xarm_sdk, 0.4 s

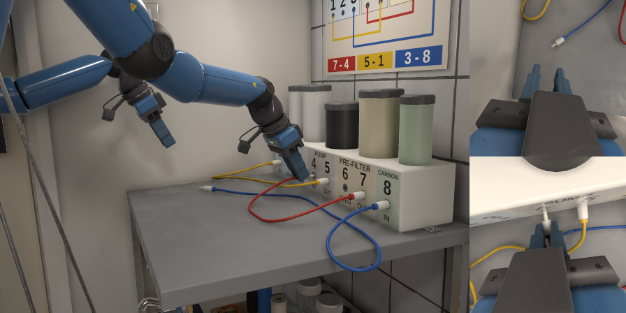R 651 72 54, 47 0 -88, 0 -100 0, 13. L 364 237 140, 48 3 -88, 2 -100 -3, 26. Camera 199 -763 277, 32 93 -18, 94 -33 -4
right.set_servo_cartesian([650.8, 72.0, 54.5, 179.9, -28.3, -0.2])
right.set_gripper_position(120)
left.set_servo_cartesian([363.8, 236.8, 139.7, -178.2, -28.5, 0.3])
left.set_gripper_position(237)

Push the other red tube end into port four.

right.set_servo_cartesian([661.1, 71.8, 54.9, 179.9, -28.4, -0.2])
right.set_gripper_position(0)
left.set_servo_cartesian([363.4, 236.5, 139.8, -178.2, -28.5, 0.3])
